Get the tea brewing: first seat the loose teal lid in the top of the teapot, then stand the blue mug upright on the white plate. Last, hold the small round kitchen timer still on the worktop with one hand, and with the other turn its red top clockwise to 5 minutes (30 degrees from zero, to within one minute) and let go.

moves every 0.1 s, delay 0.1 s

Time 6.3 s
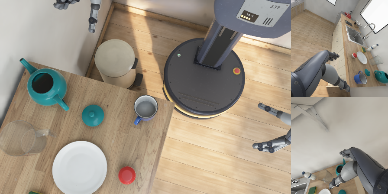C576 R454660345449549429422509562096t515488623i521606624m504606625r487607622l472604602e495628441 L582702280415547524511472595096t515512623i521394624m504394625r487393622l472396602e682730307

hold
Rm500498500
Ri498500500m500481499r500489501l500498501
Ri496500500m500456485r500458494l502476507
Ri495500500m502445462r502437467l506446496
Rm502460456r503450448l507439468
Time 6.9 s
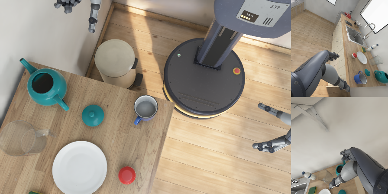C576 R454660345449549429422509562086t515488623i518605624m504572617r487576620l473589608e495628441 L582702281415547524511472595096t515512623i521394624m504394625r487393622l472396602e682730307

Ri498500500l505462455
Rl501489465
Rm500499494l500500486
Rt500501500i500499500m500500495r500501495l500501494
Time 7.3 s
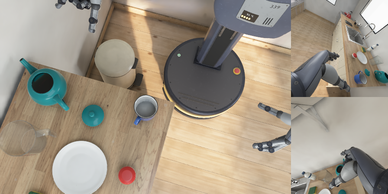C576 R454660345449549429422509562072t515488623i515605624m506543579r490539571l478538564e495628441 L582702281415547524511472595096t515512623i521394624m504394625r487393622l472396602e682730307

Rt500509501i500491501
R500501500t500513501i500488501e493505499
Rt500515501i500485501e492506499
R500501499t500513500i500486500
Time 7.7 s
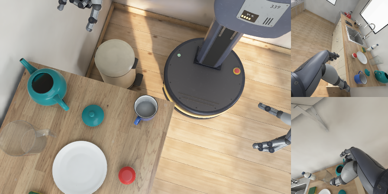C576 R455660345449549429422509562056t515498624i516594625m506544574r490540566l478539560e494629441 L582702280415547524511472595096t515512623i521394624m504394625r487393622l472396602e682730307

Rt500513500i500487500
Rt500514500i500488500
Rt500512500i500488500
Rt500510500i500495500
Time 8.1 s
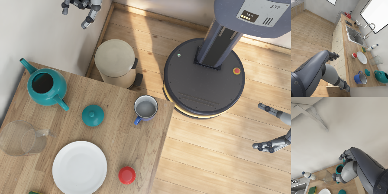C576 R454660345449549429422509562031t515515624i516578625m506544574r490540566l478539560e493630441 L582702280415547524511472595096t515512623i521394624m504394625r487393622l472396602e682730307

Rt500502500i500496500
Rt500502500
R500502499500500499500t500503499i500495499l500500499
R501506495499499496500t499500500i499500500
R502511490497497492500t500505499i500495499r500500499
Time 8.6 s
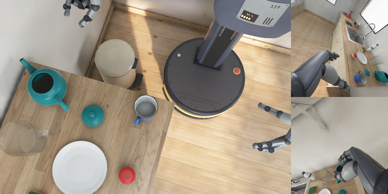C576 R454661345449549429422510562021t515521624i516572625m506543574r490540566l478539560e493630441 L582702281415547524511472595096t515512623i521394624m504394625r487393622l472396602e682730307

R503517485496496488500t500499500i499501500e488508495
R504522481495495484500t501506499i501495499e486508493
R507527476494494480500t500498501i500502501e482511490
R511530472493493477500r500500501e477515488
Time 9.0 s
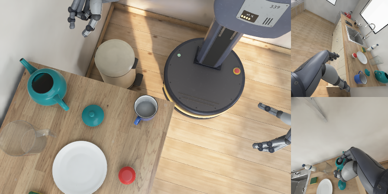C576 R456668338462553424422526557018t515524624i515570625m506543574r490540566l478539559e488633438 L582702281415547524511472595096t515512623i521394624m504394625r487393622l472396602e682730307

R514532469491493473500t500497501l501500501e475519487
R518532466489494469500t500499500i499500500e474522485
R521532464488495465500e473527483
R524529462487496462500e472531482
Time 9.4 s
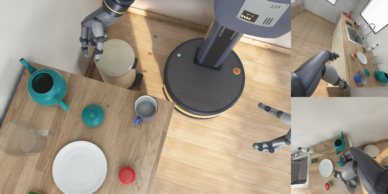C576 R462679327486553416432556547020t515522625i516572626m506543574r490540566l479539560e478640433 L582702280415547524511472595096t515512623i521394624m504394625r487393622l472396602e682730307

R525526460485498459500e472537481
R524522459484501456500e474540480
R520518458484505453500e476545480
R515513458484509450500e479549480
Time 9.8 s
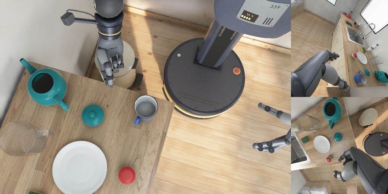C576 R474691308517530406482595527020t515522624i515572626m506543574r490540567l479539560e466655425 L582702281415547524511472595096t515512623i521394624m504394625r487393622l472396602e682730307

R507511459484513446500e483553481
R498510460485519442500e487559483
R490511462487524438500e492560484
R484511468490528435500e498556487
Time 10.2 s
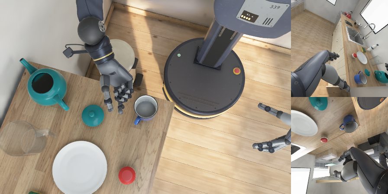C576 R477695290507496400558582501020t515522624i515572626m506543574r490540567l479539560e459677416 L582702280415547524511472595096t515512623i521394624m504394625r487393622l472396602e682730307

R480512476493529433500e503553491
R479514484495528432500e506548495
R480514492495526432500
R481516499495524434500e511541499
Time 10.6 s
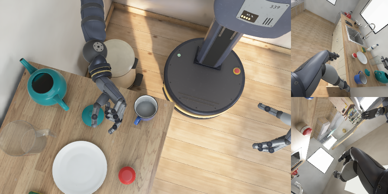C576 R468701280461502408592500461020t515522624i515572626m506543574r490540567l479539560e459699412 L582702280415547524511472595096t515512623i521394624m504394625r487393622l472396602e682730307

R482518504494522436500e512535501
R484519508492521439500e514534502
R485521512491521441500e515532503
R485524515490521444500e515529504
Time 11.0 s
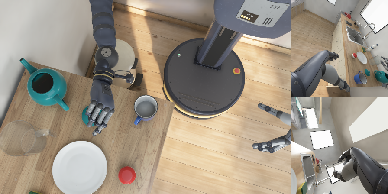C576 R459710281452539422537428441020t515522624i515572626m506543574r490540567l479539560e464714412 L582702280415547524511472595096t515512623i521394624m504394625r487393622l472396602e682730307

R486526518489521447500e515526505
R487529520489522451500e516525506
R489529522489522454500e516523506
R491529524489522458500e516521506
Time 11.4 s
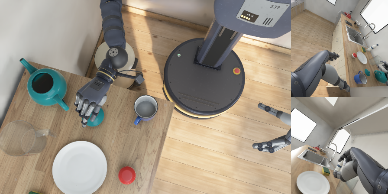C576 R454722289469560426457422455020t515522624i515572626m506543574r490540567l479539560e471726415 L582702280415547524511472595096t515512623i521394624m504394625r487393622l472396602e682730307

R493529525490521462500e515518506
R495528524491521467500e515516506
R497526523492520471500e514514505
R498524522493519475500e512512504
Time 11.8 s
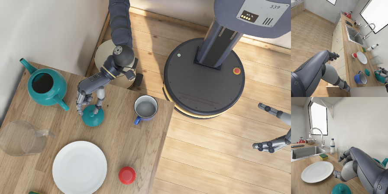C576 R451735299481563424411457486020t515522624i515572626m506543574r490540567l479539560e477734418 L582702281415547524511472595096t515512623i521394624m504394625r487393622l472396602e682730307

R500522521495516478500e510510504
R500518518496514482500e509508504
R500515515497512486500e508506503
R501511512497510490500e506505502
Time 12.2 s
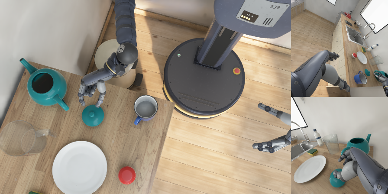C576 R451744308483562423401488512020t515522624i515572626m506543574r490540567l479539560e482738420 L582702280415547524511472595096t515512623i521394624m504394625r487393622l472396602e682730307

R502508508498507493500e504504501
R501504504
R500501501500501499500
hold
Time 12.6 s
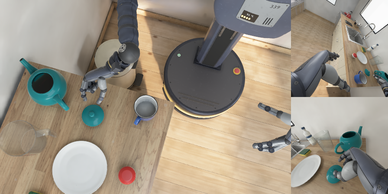C576 R451748312482561423403500523020t515522624i515572626m506543574r490540567l479539560e484740421 L582702280415547524511472595096t515512623i521394624m504394625r487393622l472396602e682730307

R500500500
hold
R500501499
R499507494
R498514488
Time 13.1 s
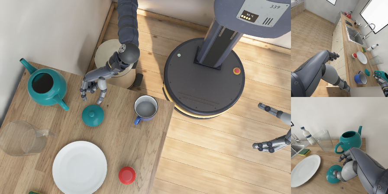C576 R451748311482561423403500523020t515522624i515572626m506543574r490540567l479539560e484740420 L582702281415547524511472595096t515512623i521394624m504394625r487393622l472396602e682730307

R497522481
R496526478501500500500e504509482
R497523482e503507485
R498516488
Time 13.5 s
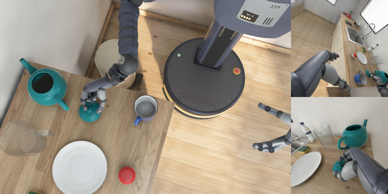C576 R449757303482562423403499523020t515522624i515571625m506543574r490540567l479539560e486744414 L582702280415547524511472595096t515512623i521394624m504394625r487393622l472396602e682730307

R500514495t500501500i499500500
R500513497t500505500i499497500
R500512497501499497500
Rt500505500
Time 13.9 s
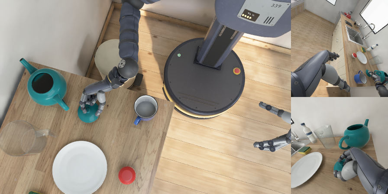C576 R449758302480561423403498523017t515525624i517569625m506543574r490540567l479539560e487745412 L583702281415547524511472595096t515512623i521394624m504394625r487393622l472396602e682730307

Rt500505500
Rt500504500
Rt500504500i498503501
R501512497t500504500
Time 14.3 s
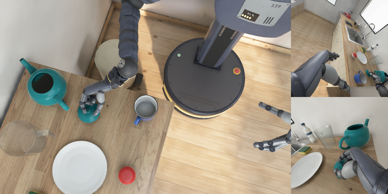C576 R449758302480560423403498523011t515531624i517569625m506543574r490540567l479539560e487745412 L583702281415547524511472595096t515512623i521394624m504394625r487393622l472396602e682730307

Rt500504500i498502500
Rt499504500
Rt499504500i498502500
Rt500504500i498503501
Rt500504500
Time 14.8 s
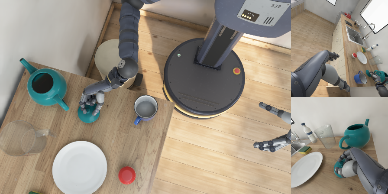C576 R449758302480560423403498523006t515536624i517570625m506543574r490540567l479539560e487745412 L583702281415547524511472595096t515512623i521394624m504394625r487393622l472396602e682730307

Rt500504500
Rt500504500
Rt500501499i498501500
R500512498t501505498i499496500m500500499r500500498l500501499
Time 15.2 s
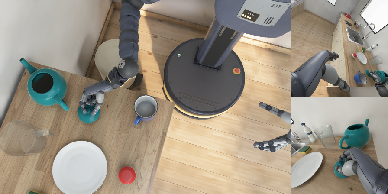C576 R449758302481560423403498523002t515540625i517571625m506543574r490540567l479539560e487745412 L583702281415547524511472595096t515512623i521394624m504394625r487393622l472396602e682730307

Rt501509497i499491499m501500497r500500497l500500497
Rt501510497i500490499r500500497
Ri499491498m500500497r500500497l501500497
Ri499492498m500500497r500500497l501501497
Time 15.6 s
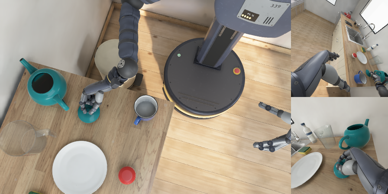C576 R448758302480560423403498523000t516548622i517567625m507543572r490540564l479539558e487745412 L582702281415547524511472595096t515512623i521394624m504394625r487393622l472396602e682730307

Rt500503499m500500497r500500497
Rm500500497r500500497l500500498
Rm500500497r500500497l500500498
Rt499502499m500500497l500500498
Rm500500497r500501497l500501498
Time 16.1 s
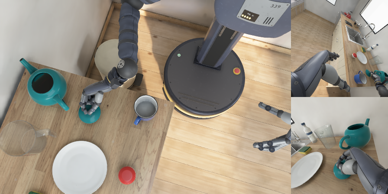C576 R448758302481560423403498523000t517551621i517564624m506544567r491540559l479540554e487745412 L582702281415547524511472595096t515512623i521394624m504394625r487393622l472396602e682730307

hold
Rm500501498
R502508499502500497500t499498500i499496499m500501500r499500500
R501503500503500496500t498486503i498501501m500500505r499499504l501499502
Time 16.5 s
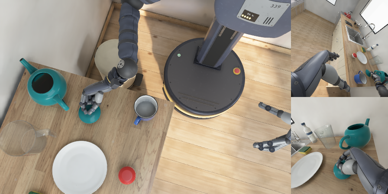C576 R448758302481560423403498523000t517551621i517564624m506544564r491541557l479541552e487745412 L582702281415547524511472595096t515512623i521394624m504394625r487393622l472396602e682730307

R500500503t498474503i498507501m500499509r500499507l500499504
R498498508501500497500t498474503i498508502m500499509l500499504
R496498513i498509501m500499504r500500504
R495498514t500492500i498507501m500500502r500500502l500500502
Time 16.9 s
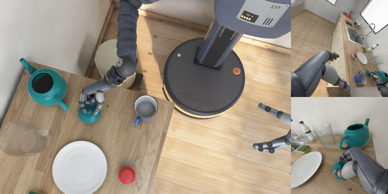C576 R448757303483563424403501523015t515526624i516570625m506543573r490540563l479539556e486744412 L582702280415547524511472595096t515512623i521394624m504394625r487393622l472396602e682730307

R496497509i499502500m500501501r500500502
Ri500499500l500500502
hold
R500500500l500500502
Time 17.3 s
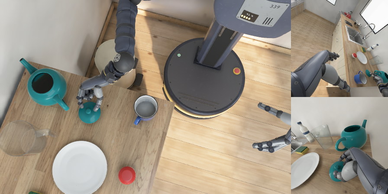C576 R447756307483563424403502523022t515522624i515573626m507544574r490540565l478539558e485742416 L582702281415547524511472595096t515512623i521394624m504394625r487393622l472396602e682730307

Rt500501500i500498500
R499503500t500502500i500497500l501500501
R499507497500500501500t501507499i501492499m500500498r500501499l501500499e499500499
R498510495t500502500i500497500m499500500r500500501l501500500e501502498
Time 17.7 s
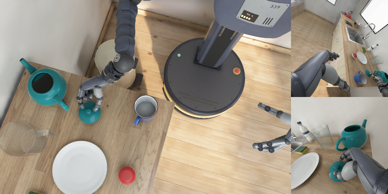C576 R446757306483563424403502523020t515523624i515571626m507544574r490540566l479539559e485742416 L582702281415547524511472595096t515512623i521394624m504394625r487393622l472396602e682730307

R498510494499500501500t500505499i501494499m500500499r500500499l500500499e503503497
R499508496t500498500i500502500m500500502r500500501l500500501e503503498
Rt500498501m500500501e501502500
hold
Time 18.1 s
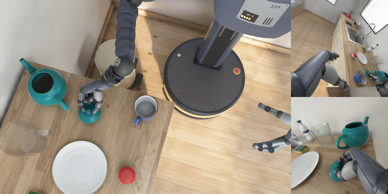C576 R446761304483562424403501523015t515526624i516567625m506544574r490540566l479539559e486743415 L582702280415547524511472595096t515512623i521394624m504394625r487393622l472396602e682730307

Rt500503500i500497500
Rt500506500
hold
Rt500504500i500496500
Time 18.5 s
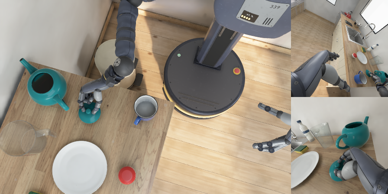C576 R446761304482562424403501523012t515528624i516566625m506544574r490540566l479539560e486743415 L582702280415547524511472595096t515512623i521394624m504394625r487393622l472396602e682730307

Rt500504500
Rt500504500i500496500
Rt499500500i499500500
Rt500504499i500496499r500500499l500500499
Rt501508497i501492497m500500497r500500497l500500497
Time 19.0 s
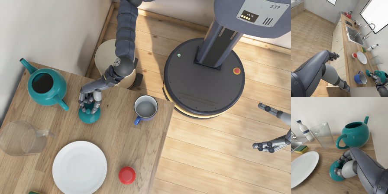C576 R446761305482562424403501523008t515531625i515564626m506544574r490540566l479539560e486743415 L582702280415547524511472595096t515512623i521394624m504394625r487393622l472396602e682730307

Rt501511497i502489497
Rt501510497m500500497r500500497l501500497
Rt501511497m500500497r500500497l501501498
Rm500500497l501501498
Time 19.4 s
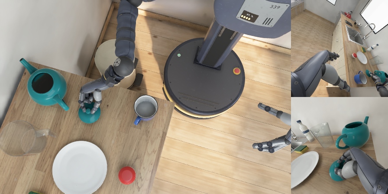C576 R446761305482562424403501523006t515532624i516562625m506544571r491540563l479539556e486743415 L582702280415547524511472595096t515512623i521394624m504394625r487393622l472396602e682730307

Ri501490497m500500497r500500497l500500498
hold
R500498500t501510497m500500497r499500497l500500498
R499491500
R499482500500499501500
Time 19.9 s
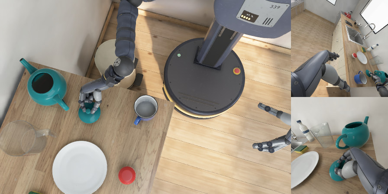C576 R446761305482562424403501523006t515532624i515562625m506544567r490540559l479540554e486743415 L582702280415547524511472595096t515512623i521394624m504394625r487393622l472396602e682730307

R500470500m500500497r500501498l500501498
R500460500e486487496
R499452501500499500500e482483494
R497451502m500501499r500502499l500501499e481482494
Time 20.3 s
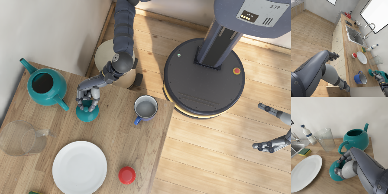C576 R446749305483562423402500522006t515532624i515562625m506544564r490541557l478541551e482740414 L582702280415547524511472595096t515512623i521394624m504394625r487393622l472396602e682730307

R490452506e481480497
R482456510500499500500
R474467514
R471479517500499500500
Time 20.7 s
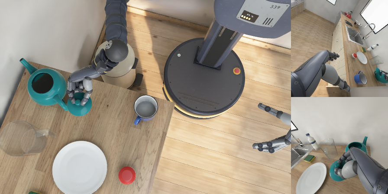C576 R441729307484562423402500521006t515532624i515562625m506545562r490542556l478542551e474732413 L582702280415547524511472595096t515512623i521394624m504394625r487393622l472396602e682730307

R474489515
R482495510e499495510
R490498505
hold
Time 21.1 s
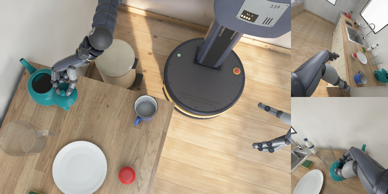C576 R431723313485562423402500520006t515532624i515562625m506545562r490542556l478542551e473728417 L582702281415547524511472595096t515512623i521394624m504394625r487393622l472396602e682730307

hold
R500500501
R493500505
R485500509
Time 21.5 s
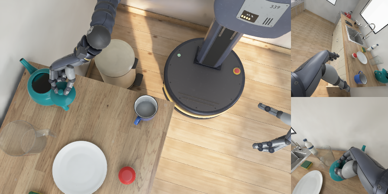C576 R430723313484562423402500520006t515532624i515562625m506545562r490542556l478542551e473728418 L582702280415547524511472595096t515512623i521394624m504394625r487393622l472396602e682730307

R473500516
R465500521e503497513
R460502524499500500500e503496513
R462504523
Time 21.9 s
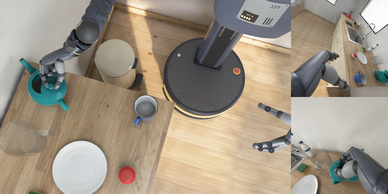C576 R420723319485562423402500520006t515532624i515562625m506545562r490542556l478542551e474727421 L582702280415547524511472595096t515512623i521394624m504394625r487393622l472396602e682730307

R474512516
R487519508
R496520502
R500515500
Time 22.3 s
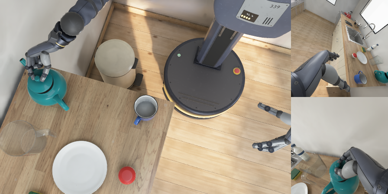C576 R408728326485561423402500519006t515532624i515562625m506545562r490542556l478542551e476728425 L582702281415547524511472595096t515512623i521394624m504394625r487393622l472396602e682730307

R501511500
R501510500
R500506500
hold
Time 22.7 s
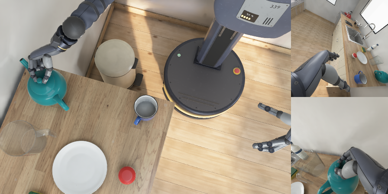C576 R408734326484561423402500520006t515532624i515562625m506545562r490542556l478542551e478731425 L582702281415547524511472595096t515512623i521394624m504394625r487393622l472396602e682730307

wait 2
Rt500505499i501495499
R500500500t499500500i499500500
Rt500498500i500502500
Rt500497500i500503500
Rt500496500i500504500
Rt500493500i500506500m500500502r500499502l500499501
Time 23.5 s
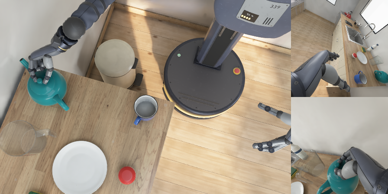C576 R408734326484562423402500520010t516530624i515565625m506545562r490542556l478542551e478731425 L582702280415547524511472595096t515512623i521394624m504394625r487393622l472396602e682730307

Rm500499507r500497503l501498505
Rt500495500i500503500m500499508r500498506l500499504
R500498501m500499507r500499504l501498504
R501491504i500501500m500500502r500500503l501499504e497494504
